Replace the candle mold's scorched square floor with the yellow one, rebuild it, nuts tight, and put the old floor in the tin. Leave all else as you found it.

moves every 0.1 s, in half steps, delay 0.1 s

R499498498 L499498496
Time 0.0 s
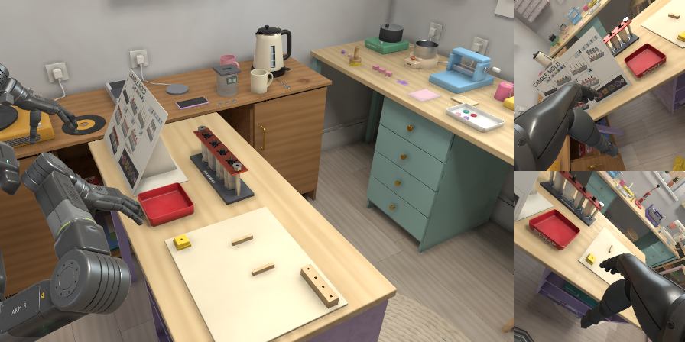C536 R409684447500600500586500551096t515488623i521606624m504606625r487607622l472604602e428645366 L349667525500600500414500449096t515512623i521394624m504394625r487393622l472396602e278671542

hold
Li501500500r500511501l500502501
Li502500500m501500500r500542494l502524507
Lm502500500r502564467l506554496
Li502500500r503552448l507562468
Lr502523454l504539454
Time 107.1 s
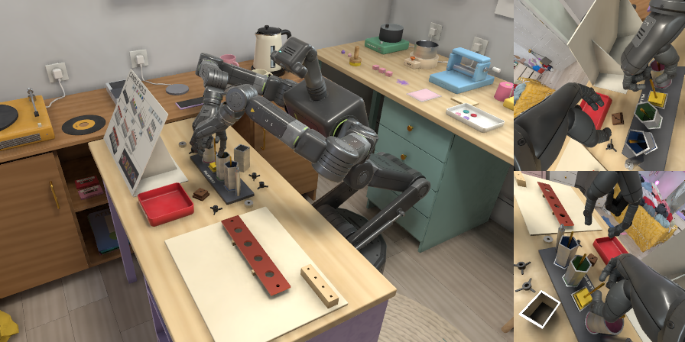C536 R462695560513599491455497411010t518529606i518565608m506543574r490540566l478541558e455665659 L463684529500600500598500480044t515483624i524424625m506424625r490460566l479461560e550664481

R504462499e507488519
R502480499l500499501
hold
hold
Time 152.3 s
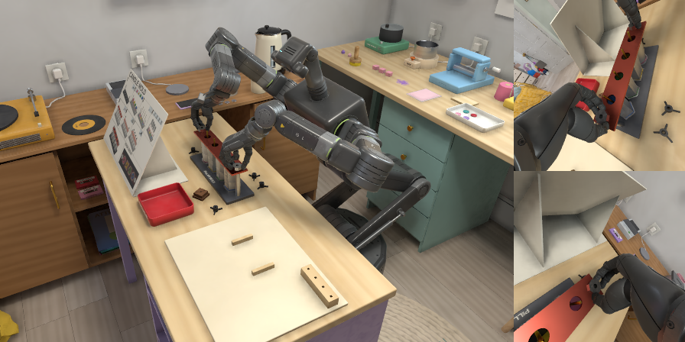C536 R452693585500600501421499561015t512531623i523566625m506558623r490543556l478542551e469640643 L483693524500600499595500468021t515471624i523435625m506435625r490457556l478459551e571667473

Lt502473490
hold
hold
R498500492498484501500 L501500498500496500500t501486496i499507498m500506498
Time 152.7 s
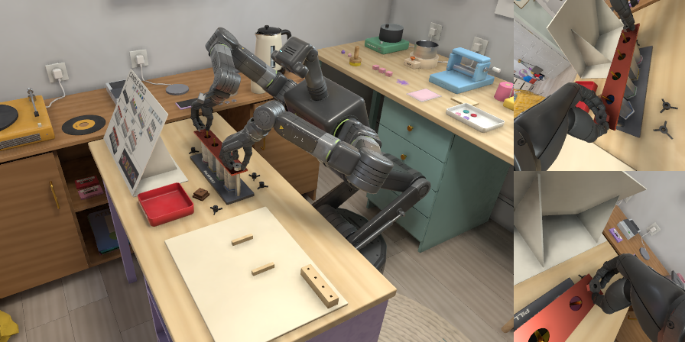C536 R452693585500600501421499561015t512531623i523566625m506558623r490543556l478542551e469640643 L483693524500600499594500467021t515471624i523435625m506435624r490457556l478459551e571668473

R498500492498468501500i498482493m500498499 L501500498500490500500t501500500i500501500m500501500
R498500492498462501500 L501502498500488500500t500501500i500499500m500499500
R497500490498464501500 L503502497500486500500t500501500i500498500m500498500
R497500490500474500500m500500501 L503502497500468500500t501501500i500497500m500498500
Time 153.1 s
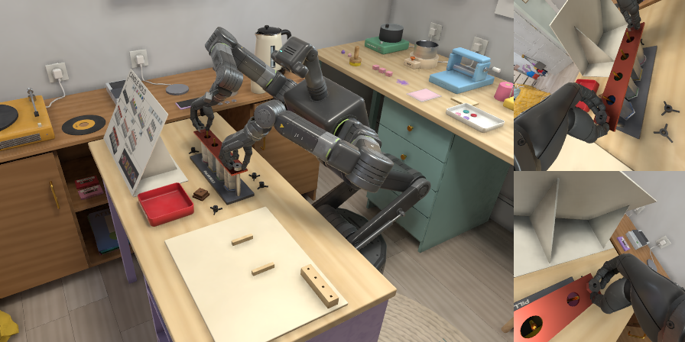C536 R451693585500600501410499544016t516531623i522567625m506557622r490543556l478542551e468641647 L483693524500600499596500473025t514474625i523434625m505434625r490457556l478459551e571667473

L503502497500446500500t501502500i500497500m500497500
Rt509523491i499482494m500495498 L502502499500424500500t501506500i500494500m500495500r500500503l500500502e468442529
L501502498500410500500i500496500r500501504l500501503
L501500498500402500500t500503500m501497500r500502507l501503504
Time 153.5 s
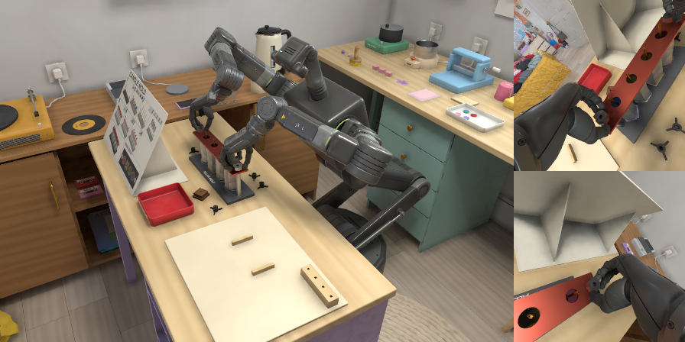C536 R451693585500600501407499537014t519532623i522568625m506555622r490543556l478542551e467641650 L483693524501600500597499524035t515478625i523428625m505429625r490458558l478459553e569659477

Rt507523491i499480493m500499499 L501500498500400500500l501502505e428428558
R502500493 L502500499500400500500r500499504l500500503
L502500499500402500500r500500502l500500503
Rt505522491i498479493 L503504497500402500500r500500502e417450578
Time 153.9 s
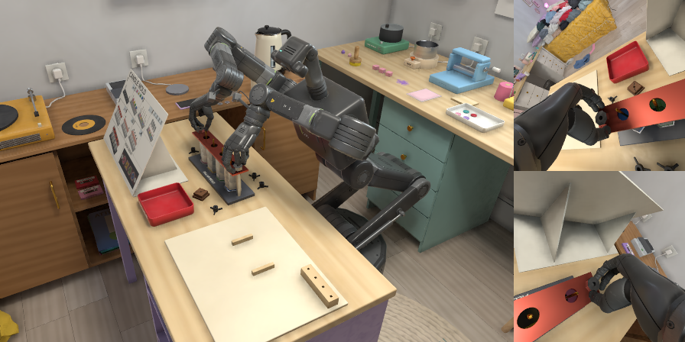C536 R451694584500600501407499537013t519533623i524568625m506554621r490543556l478542551e467641649 L483693524501600501558499582036t515479625i523428625m506428625r490458564l478460557e557647487

Rt505521492i498480493m500499499 L503502497499402498500r500501502l501500502
L504502499499402498500e424464580
L502502499500404500500l501500501e435460583
R505500495498498501500t504521492 L502502499498416501500e450460584
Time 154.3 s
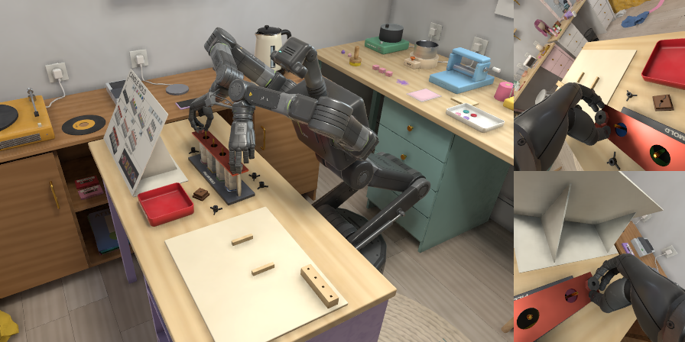C536 R451693584500600501407499537013t519533623i524568625m506553620r490543556l478542551e467641649 L483693523501600501499499600036t515479625i523428625m506428625r490459566l479461559e548642496

Rt503523492i497478493m500497500 L504500499498432501500t500497500i501502500m500502500e459470573
L503502497500456500500t500491500i501508500m500508500
R503500495 L503500497500478500500t500488500i500511500m500511500
Rt503523491i496476492 L503502497500492500500t500496499i499502500m500501500
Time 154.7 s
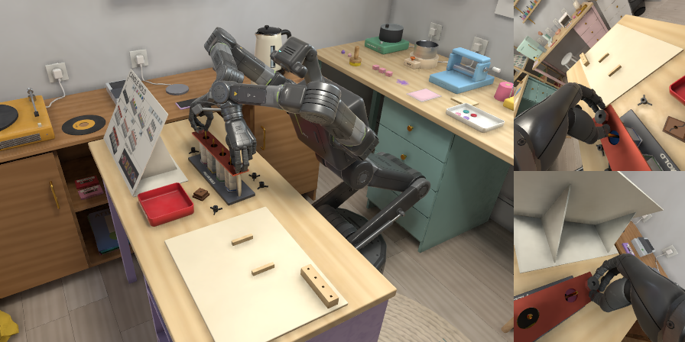C536 R451693584499600501407499537011t519534624i525569626m506551620r490543556l478542551e467641649 L483693523501600500457500590024t515472625i524434626m507433626r490459566l479461560e542636507

L502502499t501491497i499502499m500503498r500500498l500500498
Lt502481493i499507497m499508496r500500497
Rt502522491 Lt503476491i499511496m499512495l501500497
Lt502478492r500500497
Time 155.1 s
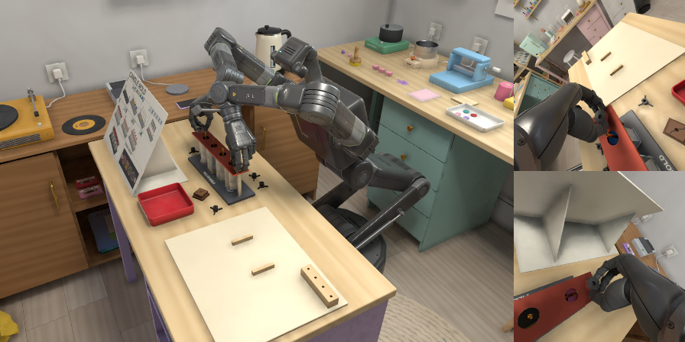C536 R451693584499600500407499537011t518534624i524568626m506551620r490543556l478542551e467641649 L483693523501600500456500590020t515469623i524435625m506432625r490459563l479461557e542636507

L504500499502514501500t502477491i498512496m500515494r500500497l501499497
L504500499502536501500m500515495
L504500499501550502500r500500497l500500498
Rt501522491 L502500499500556500500m499514495l500500498e513494494
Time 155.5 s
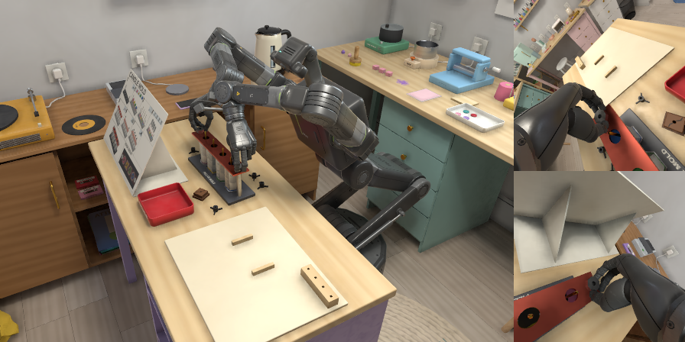C536 R451693584499600500407499537011t518534623i524569626m506551620r490543556l478542551e467641650 L483693523501600501472499596019t516469623i524436625m507433625r490460561l479460555e543636506

L502500499500558500500
L501500498501558502500r500499497l500499498
L501500498501558502500
Rt501521492 L501500498501558502500e520506482
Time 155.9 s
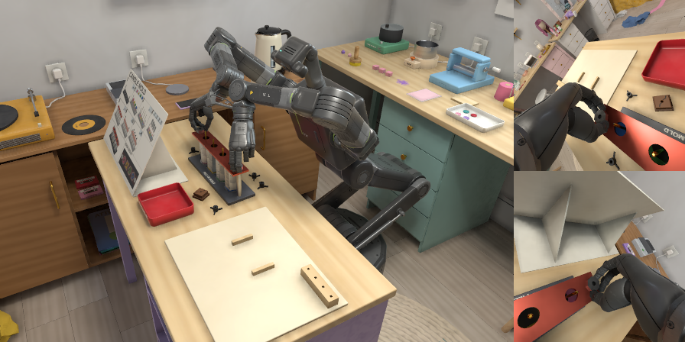C536 R451693584499600500407499537010t517534623i524568626m506551620r490543556l478542551e467641650 L483693524501600501513499599019t517469623i523436625m506434625r490459558l478460552e550637500

L501500498500558500500t499476491r500499499l500499499
L502500499500558500500e515524469
L502500499502556501500
L501500498502558501500t497476491r500499499
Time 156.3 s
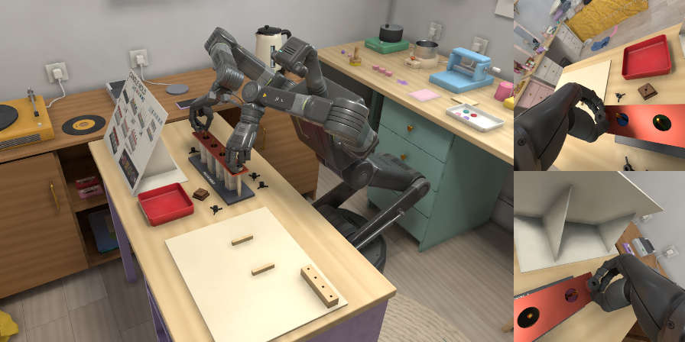C536 R451693584499600500407499537010t516534623i524568626m506550620r490543556l478542551e467641650 L483693523501600501556499583019t518469624i523436625m505435625r490458557l478459551e559643489

Rt500521492m500501500 L502500499501550502500e508528475
L502500499501536502500
L502500499500524500500t494476491e488518493
L502500499500520500500
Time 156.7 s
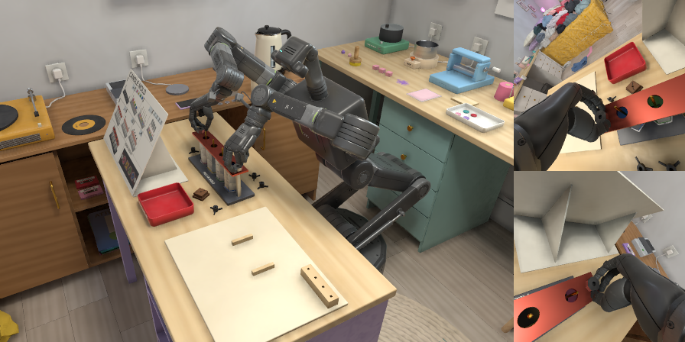C536 R451693584499600500407499537010t515534623i523568626m506551620r490543556l478542551e467641650 L483693523500600501576499566019t520469624i523436625m505435624r490457556l478459551e562648484

L502500499500520500500t492476491m501511496
L502500499500520500500
L504502499500520500500
L504502499502522501500t490477491m501512495
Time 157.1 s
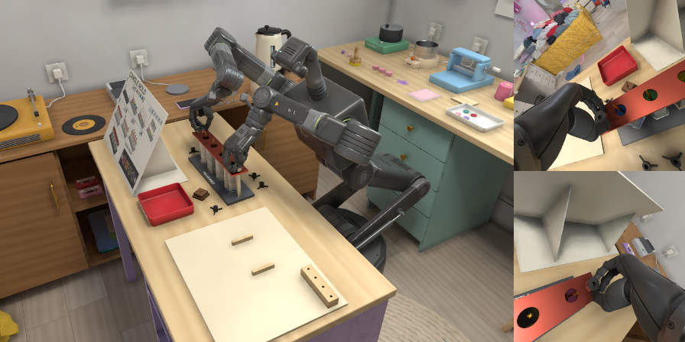C536 R451693584499600500407499537010t515534623i523568626m506551620r490543556l478542551e467641650 L483693524501600500584499555018t520468624i523437624m505434625r490457556l478459551e564652481

L503502497502522501500
L503502497500520500500
L504502499500520500500t489477490i499509497m501513494
R502500499500500500500 L502502499500496500500
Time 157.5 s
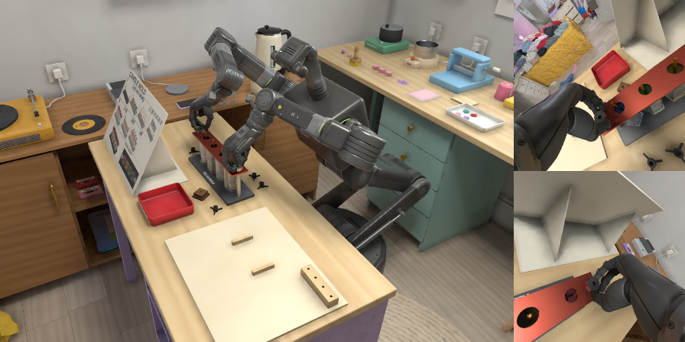C536 R451693584499600500407499537010t515534623i523568626m506551620r490543556l478542551e467641650 L483693523500600500590500543018t520468624i523437624m505434625r490457556l478459551e566655479

Lt487477490
Rt502522492i497476492m500499501 L503500495500494500500i499506499m500515494
Rm500498500 L506500492t492479491i500502500
hold
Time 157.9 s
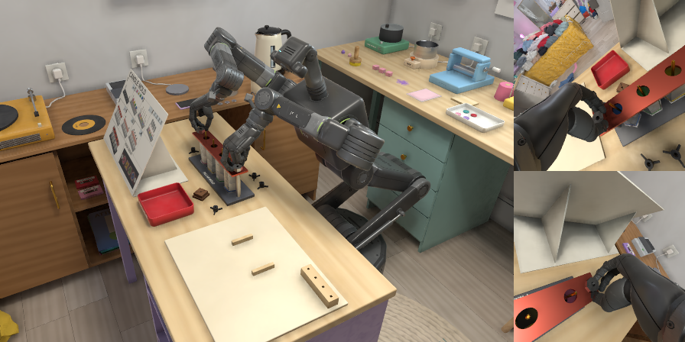C536 R451693584499600500407499537010t514533624i523566626m506550621r490543556l478542551e467641650 L483693524500600501589500545015t515467623i523441624m507432625r490457556l478459551e566655479

Rt502520493i499481494 L504500493500504500500
R504502499t501517495i499483495m500502501 L504500493500524500500
Rt501514496i499485496m500503502 L504500493500546500500
Rt500511497i498486496m500504502 L504502493500556500500e507522488
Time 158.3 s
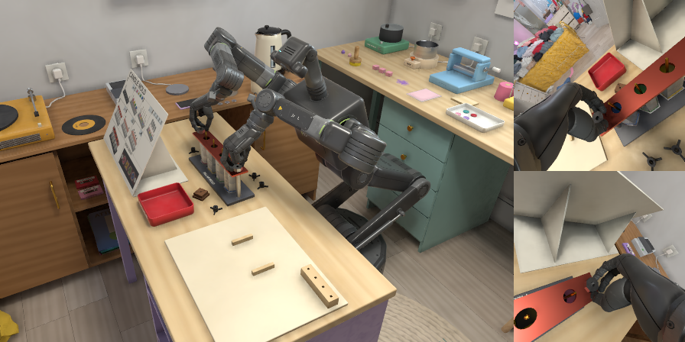C536 R451693584499600500407499538008t513535623i525565626m506550621r490543556l478542551e467641650 L483693524500600501594500535015t515467623i524441624m507433625r490457556l478459551e567656478

Rt504506498i498491498m500504502 L504500491501558502500m499516493
Rt504502500i498494499m500505502 L504500491501558502500t492482492i499504498m499515493
Rt504500500i498495499 L501500489500558500500
Rt504498501i499496499m501504501r500500501l501500501 L501500489500554500500t502479491i499506498m499514495
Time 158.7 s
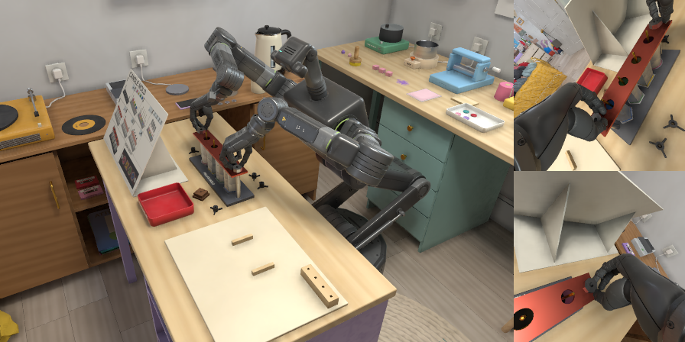C536 R451693584499600500407499537006t512538623i524563626m506556624r490543556l478542551e467641650 L483693525500600501600500494009t516463622i523445622m507435624r490457556l478459551e571663474

Rt503498501i500497499r500499503l501499502 L499498490501548502500t502479492m499513496e484508500
Rt503498501r500499504l501499503 L499498490501528502500t501482493i499502500
Rt503498500r500499504l500499503 L502500493500510500500t499485494i499504499m499512496
Rm500501500l500499503 Lt498485493i499506498m500513495
